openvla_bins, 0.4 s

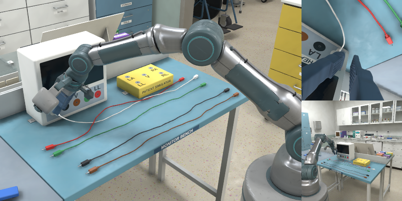R -328 31 1327, -49 64 59, -39 45 -80, 17. Base. Camera 805, 3 -86 -50

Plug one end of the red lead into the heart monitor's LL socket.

125 143 105 125 77 99 48 128 128 128
